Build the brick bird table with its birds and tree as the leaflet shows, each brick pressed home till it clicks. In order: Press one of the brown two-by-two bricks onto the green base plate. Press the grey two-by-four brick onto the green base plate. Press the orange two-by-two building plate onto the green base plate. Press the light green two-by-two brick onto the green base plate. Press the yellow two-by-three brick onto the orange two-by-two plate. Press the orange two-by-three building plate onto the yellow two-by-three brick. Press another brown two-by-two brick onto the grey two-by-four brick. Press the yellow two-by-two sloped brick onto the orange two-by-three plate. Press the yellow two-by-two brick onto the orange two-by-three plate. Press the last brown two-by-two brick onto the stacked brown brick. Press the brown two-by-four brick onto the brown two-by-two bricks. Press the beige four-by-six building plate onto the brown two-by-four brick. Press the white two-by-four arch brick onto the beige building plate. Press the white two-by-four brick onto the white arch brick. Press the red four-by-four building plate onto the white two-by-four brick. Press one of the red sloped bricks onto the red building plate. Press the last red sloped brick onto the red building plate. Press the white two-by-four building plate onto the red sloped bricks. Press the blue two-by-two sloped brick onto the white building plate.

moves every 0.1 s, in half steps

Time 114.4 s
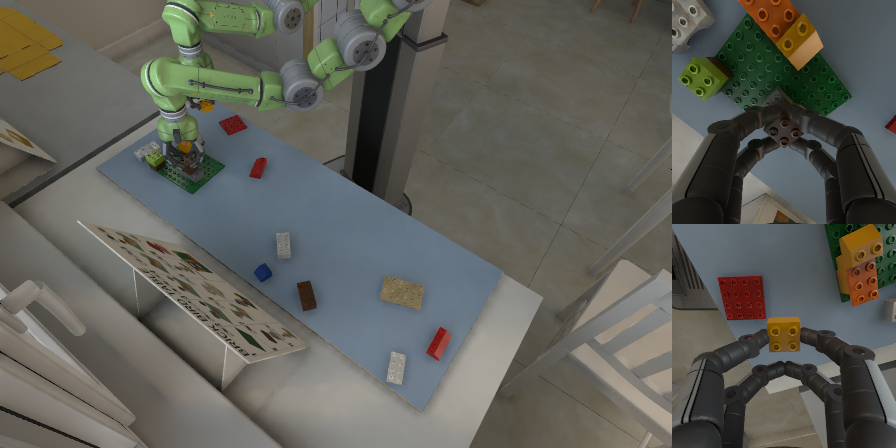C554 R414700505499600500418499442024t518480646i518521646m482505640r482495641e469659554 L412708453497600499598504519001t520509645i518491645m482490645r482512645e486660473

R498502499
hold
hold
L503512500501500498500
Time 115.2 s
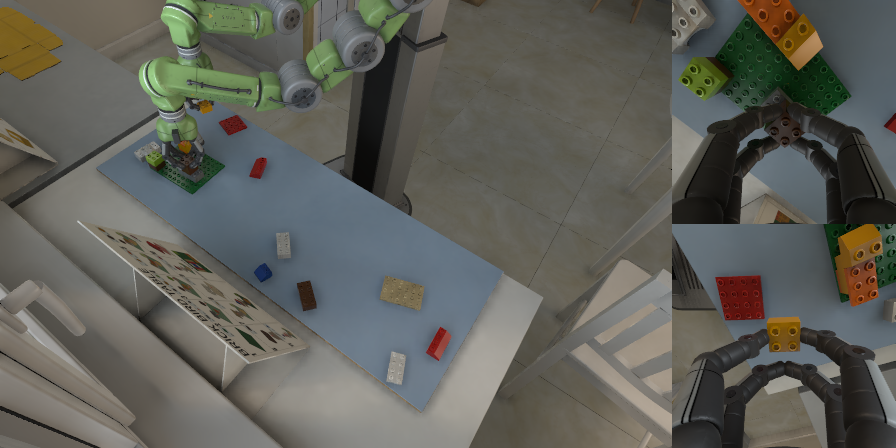C554 R413701505500600500418500442024t518480646i518521646m482505640r482495641e469659554 L412707453497600500598503519004t521511645i518490646m482489645r482514646e486660473

L503498500t500501500i500498500m500498500r500501500
Lt500501500i500498499m500498500r500501500
R502494501 L502498501t499506500i500493500m500495500r500506500
R502474501 L502490501t498512501i500487500m500489501r500511501
R503456500 L502480501t498514501i500486501m500488501r500512501
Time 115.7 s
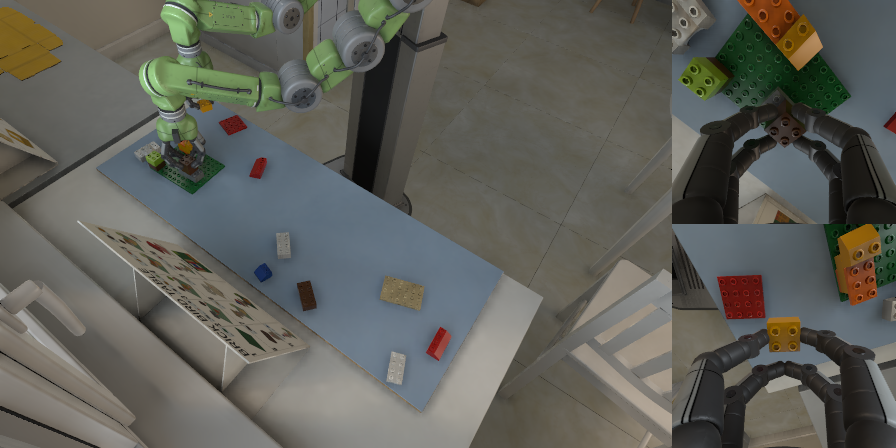C554 R413699505500600500418500442024t518480646i518521646m482505640r482495641e469658554 L412707453497600500598503519017t520517645i518484646m482483646r482520646e486660473

R503462500 L503466500t499507501i500492501m500493501r500506501
R503480500e497478497 L508458496m500497500r500501500e494494498
R502500501 L529460472t500505500i500494500m500494500r500504500
R502512501 L553470442
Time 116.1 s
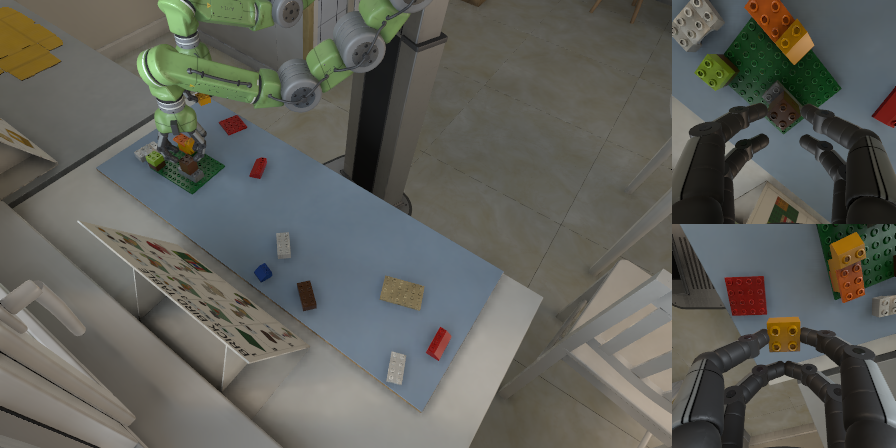C554 R413694505500600500418500442024t518480646i518521646m482505640r482495641e469654554 L414699450497600499598503519034t519525646i518475647m482475646r482526647e486660471

R501510498 L576478417501498498500
L587480403i500498500
R503500500 L594486396500496497500
L596490395500496497500
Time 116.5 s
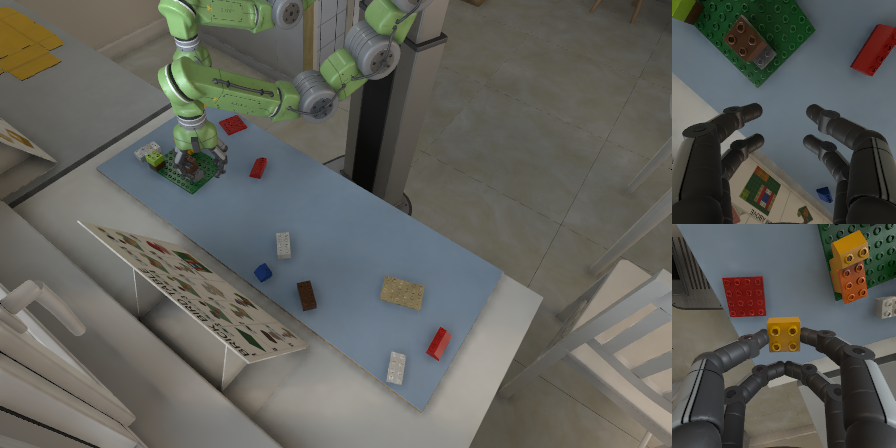C554 R413696505500600500418500442024t518480646i518521646m482505640r482495641e469655554 L431695432497600500598503521043t519530646i518470646m482470646r482530647e496662464

L595492397500496497500
R502498501 L595494397500496497500
L596498395500496497500
L595502397500496497500
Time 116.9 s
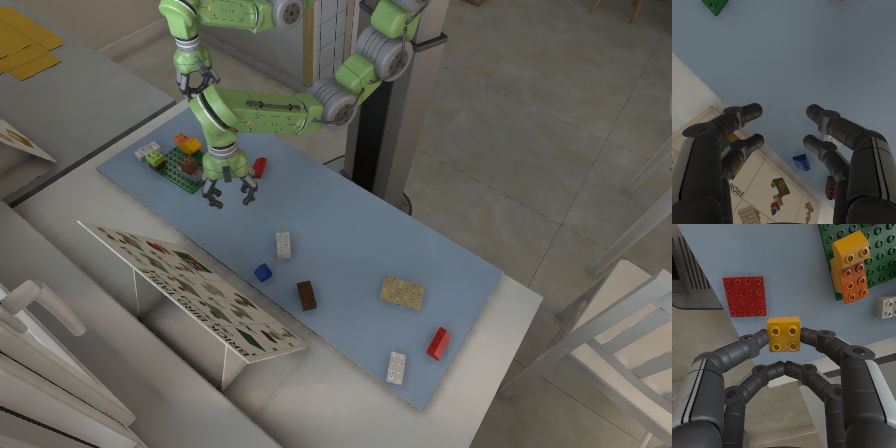C554 R413696505500600500418500442024t518480646i518521646m482505640r482495641e469655554 L451694410497600500597502524044t519530646i518470647m482470646r482530647e506661457

L594504399498496496500
L594506399498496496500
L594512399
L593516400498498499500
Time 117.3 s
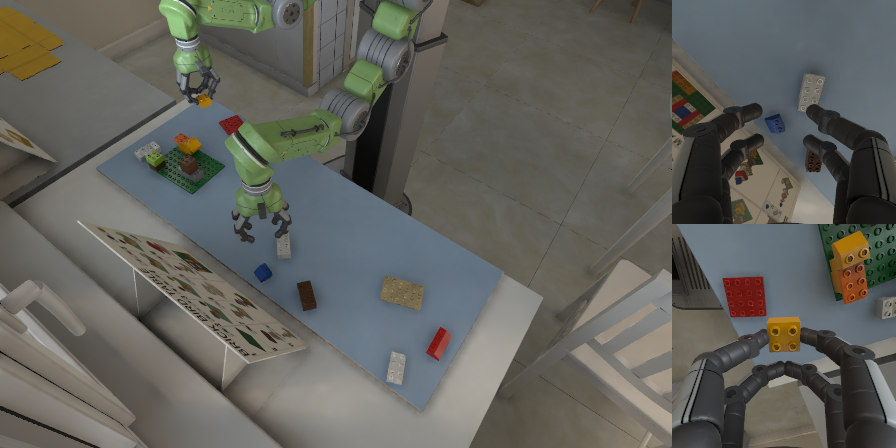C554 R414696505500600500418500442024t518480646i518521646m482505640r482495641e469655554 L471696388499600500597501526044t519530646i518470647m482470646r482530647e513660447

L593524400498496499500
Ri499455473 L589530405
Ri499455473 L573534420
Ri499455473 L555532442
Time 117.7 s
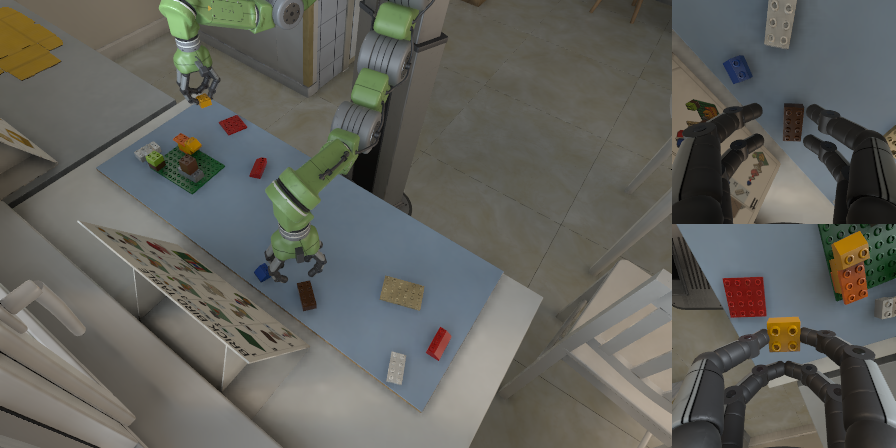C554 R414696505500600500418500442024t518480646i518521646m482505640r482495641e469655554 L490702368499600501596500528044t519530646i518470647m482470646r482530647e520659436

Ri499455473 L535526464
Ri498455473 L518516481
Ri498455473 L507506495
Ri498455473
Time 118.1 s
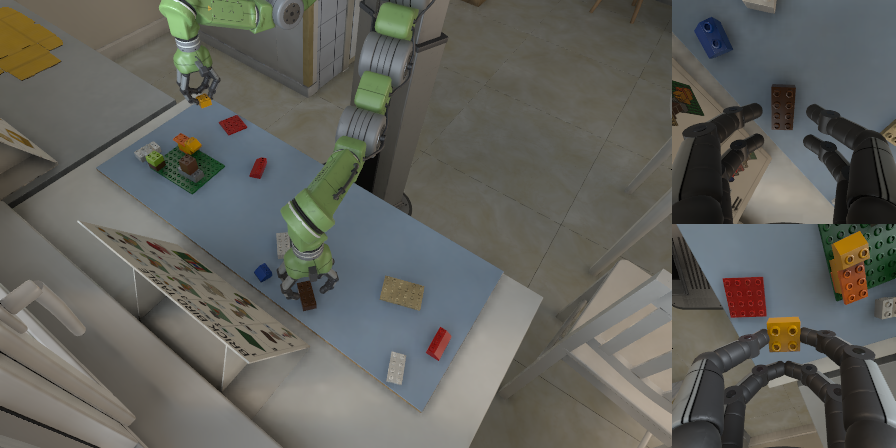C554 R414696505500600500418500442024t518480646i518521646m482505640r482495641e469655554 L495707363500600500596500528044t519530646i518470647m482470646r482530647e521659434

Rt501531485i498455473 L500498503
Ri498455473
Ri498455473
Ri498455473
